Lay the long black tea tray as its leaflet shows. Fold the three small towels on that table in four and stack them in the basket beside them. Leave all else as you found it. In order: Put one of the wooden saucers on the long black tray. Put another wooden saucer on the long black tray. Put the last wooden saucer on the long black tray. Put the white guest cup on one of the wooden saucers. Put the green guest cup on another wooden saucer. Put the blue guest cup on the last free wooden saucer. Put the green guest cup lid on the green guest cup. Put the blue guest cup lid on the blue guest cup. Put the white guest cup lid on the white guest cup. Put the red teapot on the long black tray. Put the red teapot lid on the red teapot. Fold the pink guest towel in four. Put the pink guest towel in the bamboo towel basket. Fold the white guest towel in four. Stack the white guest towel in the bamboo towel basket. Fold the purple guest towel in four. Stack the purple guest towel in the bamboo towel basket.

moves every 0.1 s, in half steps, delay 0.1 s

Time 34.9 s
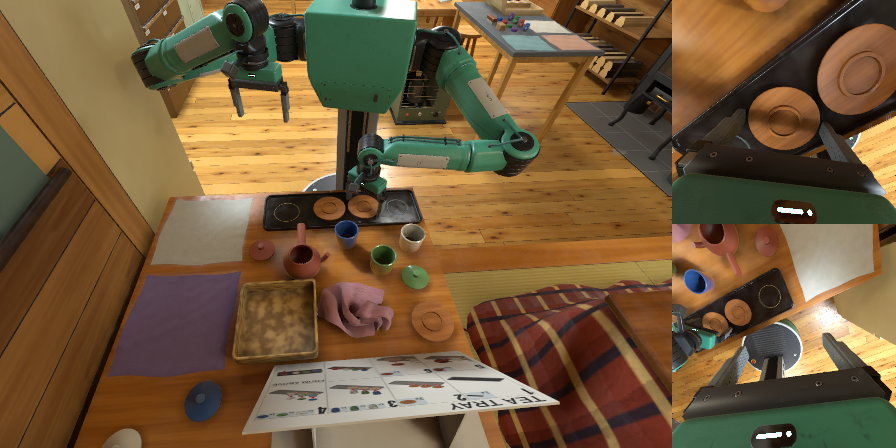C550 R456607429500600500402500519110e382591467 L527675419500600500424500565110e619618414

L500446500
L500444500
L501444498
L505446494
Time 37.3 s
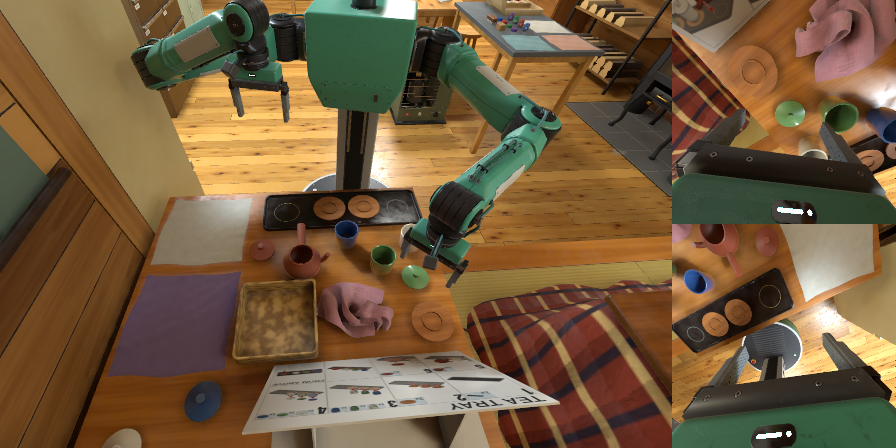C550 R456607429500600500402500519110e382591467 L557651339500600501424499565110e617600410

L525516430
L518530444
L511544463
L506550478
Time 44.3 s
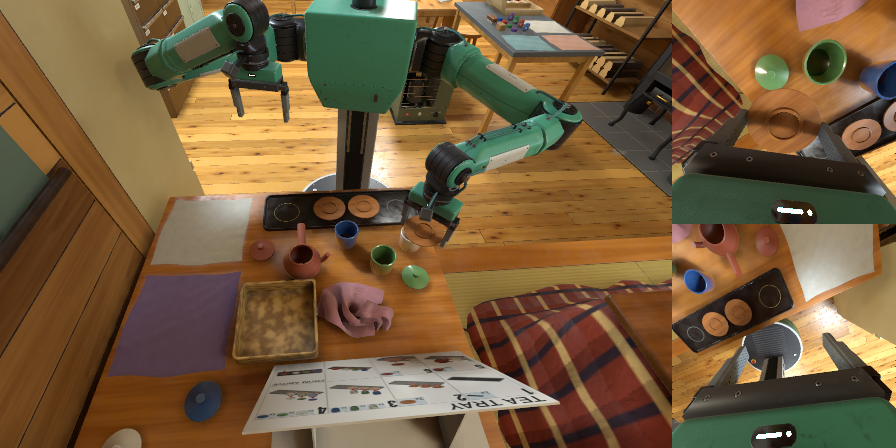C550 R456607429500600500402500519110e382591467 L558650374500600499424500566103e639602421

L495498578e520500514
L495498578e516498512
L494500580e514502512
L494500580503500499500e513502509
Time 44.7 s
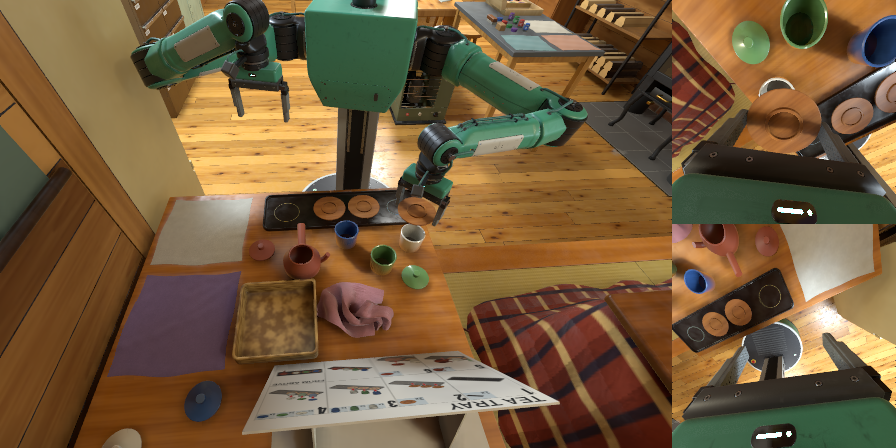C550 R456607429500600500402500519110e381590467 L557650391500600500424500566103e644602424

L495498578
L493498577
L494502575
L495510573
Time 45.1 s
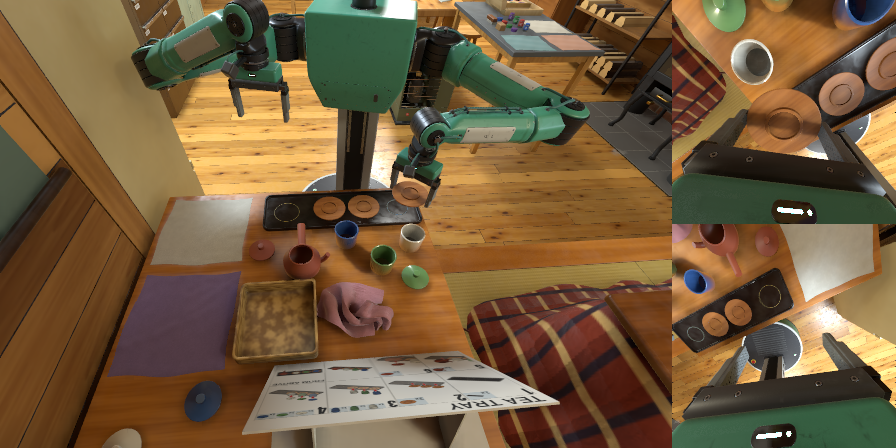C550 R456607429500600500402500519110e382591467 L556650408500600500424500565103e646602426

L496524563
L498536550
L498544535
L498550521
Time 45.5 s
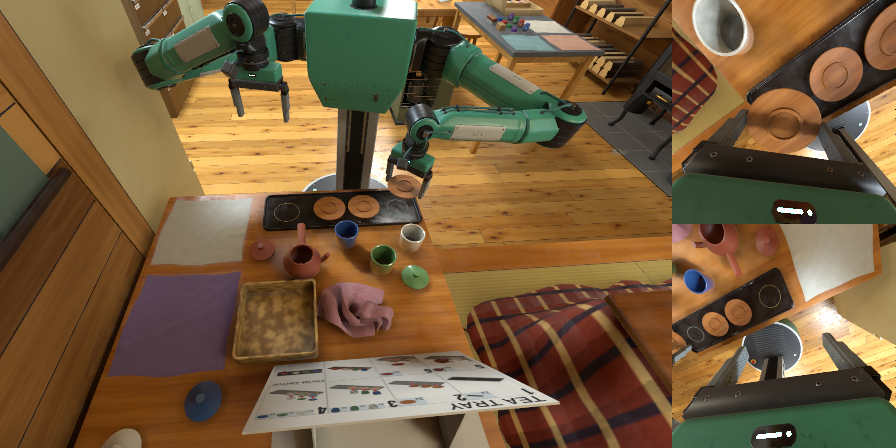C550 R456607429500600500402500519110e382591467 L555658419500600501424500565103e647606427

L498552513
L498550508e499516502
L499546506
L499538506
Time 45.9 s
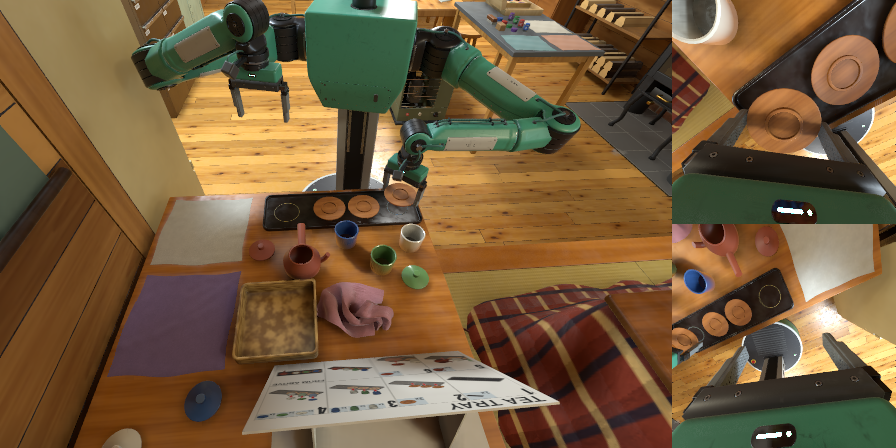C550 R456607429500600500402500519110e382591467 L555669420500600501424500565103e646611428

L499528506
L499516502
hold
L501500503
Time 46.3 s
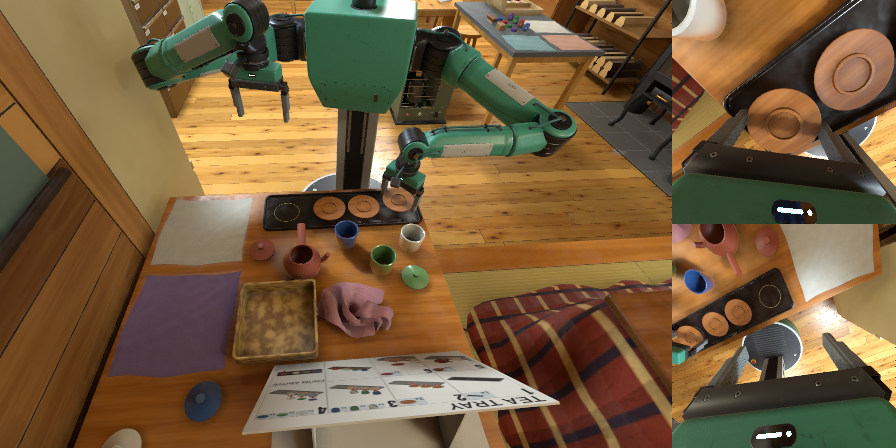C550 R456607429500600500402500519110e382591467 L554674421500600501424499565103e646613428

hold
hold
hold
L500502500
L500506500
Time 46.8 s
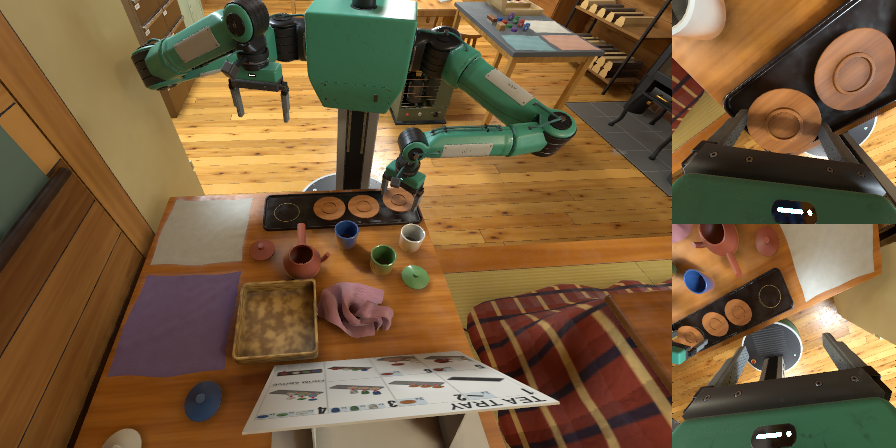C550 R456607429500600500402500519110e382591467 L554674421500600501424500565103e646613428

L501508503
L501508503
L502508501
L500508500
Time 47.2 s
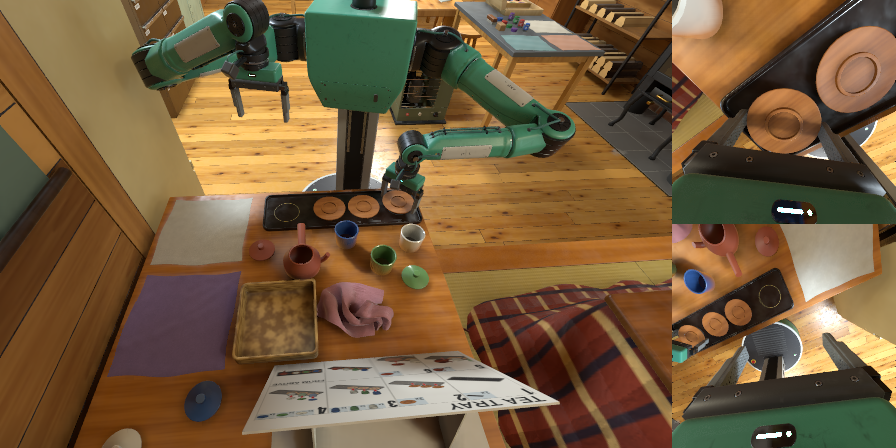C550 R456607429500600500402500519110e382591467 L555676421500600501424500565103e646614429

L499508502
L501508503
hold
L499502502
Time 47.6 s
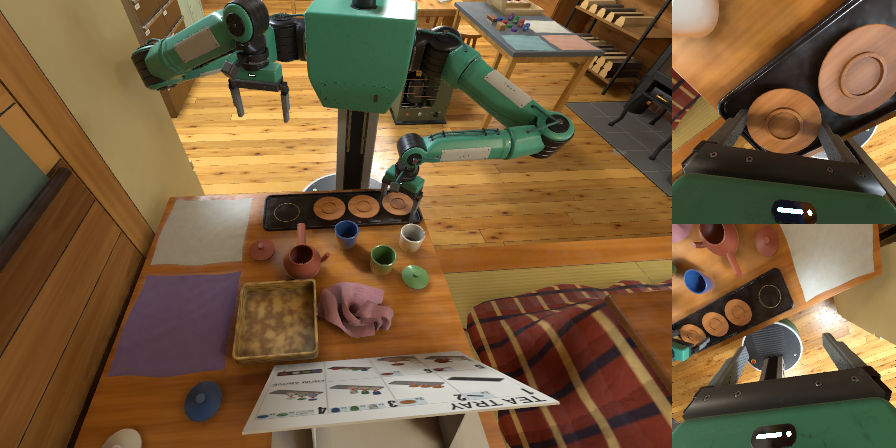C550 R456607429500600500402500519110e382591467 L555678421500600501424500565103e646615429

L499502502
hold
L502502501
hold
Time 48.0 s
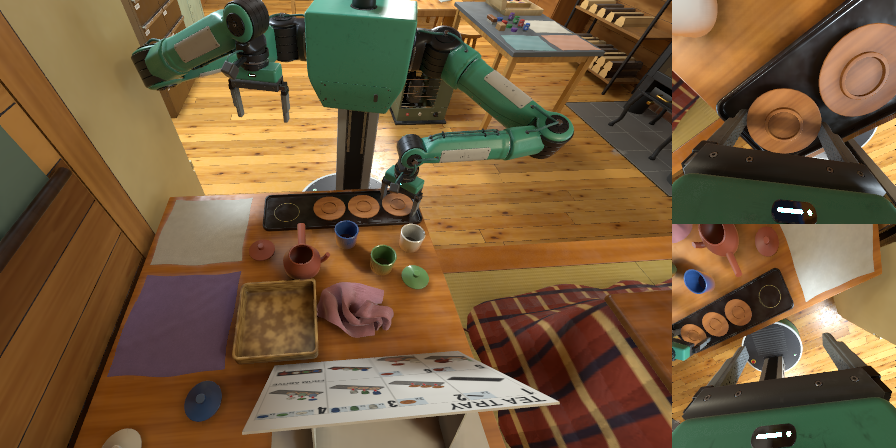C550 R456607429500600500402500519110e382591467 L555679421500600501424500565103e646615429

L499502502
hold
L499502502
L499498502
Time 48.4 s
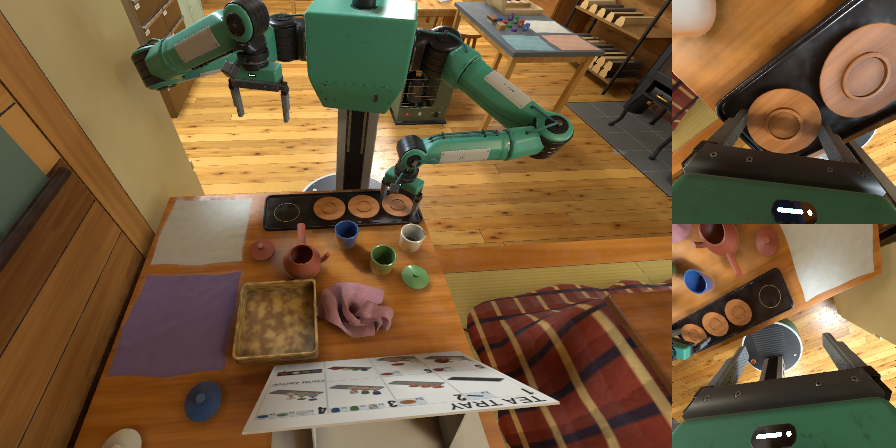C550 R456607429500600500402500519110e382591467 L555679421500600501424500565103e646616429

hold
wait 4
L502498501500500500508
hold
hold
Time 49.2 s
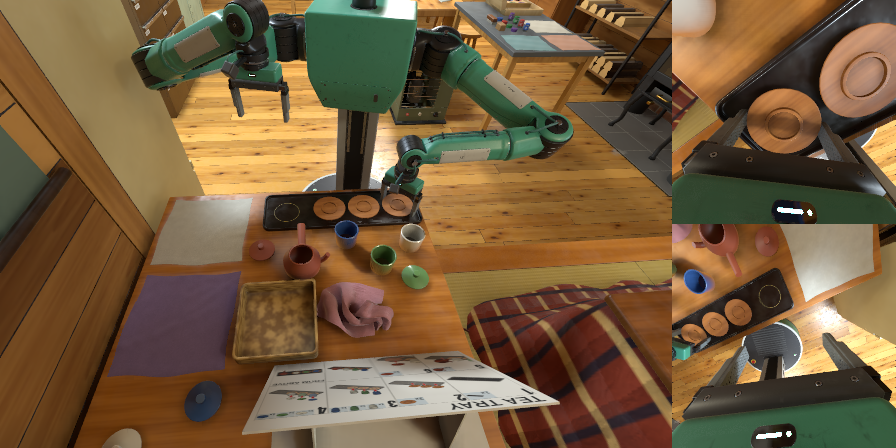C550 R456607429500600500402500519110e382591467 L555679421500600501424500565103e646616429

hold
hold
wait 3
L499492502
L499482502
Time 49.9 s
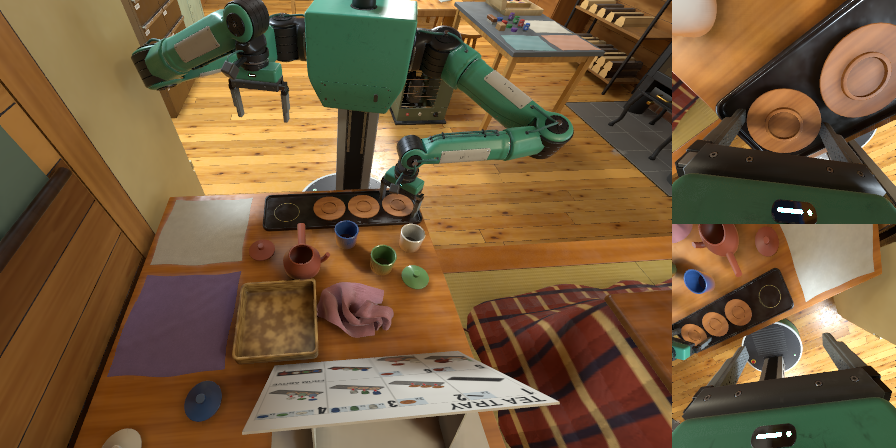C550 R456607429500600500402500519110e382591467 L555679421500600501424500565110e646615429

L501466503
L501454503
L499448502
L500446500
